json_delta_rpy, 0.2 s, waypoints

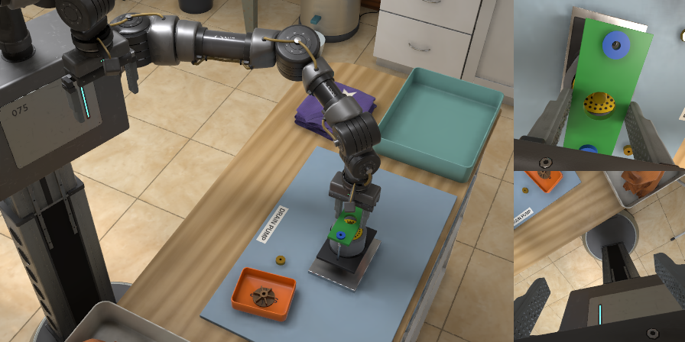R 314 37 1473, 0 0 -100, 0 -100 0, 110. L 591 472 1017, 0 0 -100, -95 -31 0, 55. Base. Camera 1213 -418 2281, -51 47 -72, 69 73 -1

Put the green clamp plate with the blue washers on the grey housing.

{"right": {"position": {"x": -0.1, "y": 0.1, "z": 0.0}}, "left": {"position": {"x": -0.2, "y": 0.0, "z": -4.9}, "grip": 0.41}}
